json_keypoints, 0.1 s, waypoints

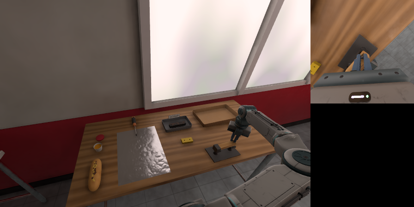R 395 -514 97, -2 1 -100, -75 -66 1, 9. Base. Camera 8 124 768, 78 -24 -57, -29 -96 0
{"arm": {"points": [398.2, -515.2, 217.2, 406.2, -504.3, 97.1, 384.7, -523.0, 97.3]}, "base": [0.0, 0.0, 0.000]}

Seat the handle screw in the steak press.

{"arm": {"points": [398.0, -515.2, 222.0, 403.0, -507.2, 101.9, 387.8, -520.2, 102.1]}, "base": [0.2, 0.0, 0.000]}
